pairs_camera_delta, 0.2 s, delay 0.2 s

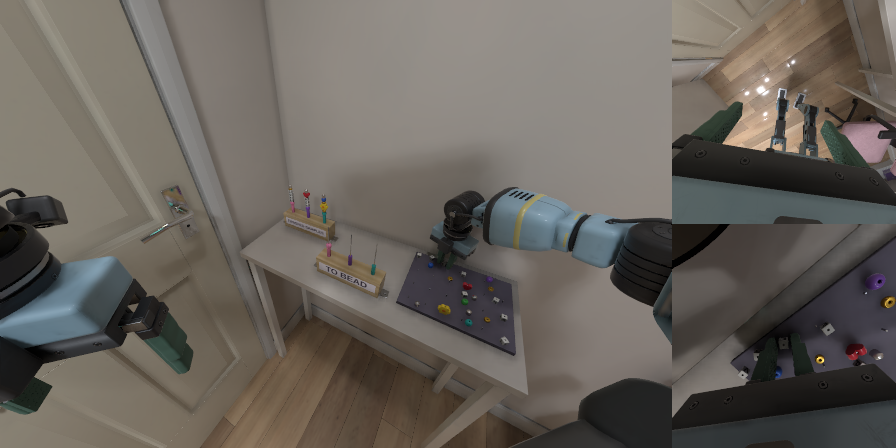R 337 118 693, 8 76 64, 58 49 -65, 20. L -210 140 208, 0 80 60, 97 -15 21, 110. Base. Camera 1334, 0 -80 -60

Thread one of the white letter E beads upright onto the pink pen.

R: grip=-11 | L: position x=+0 y=+0 z=+0
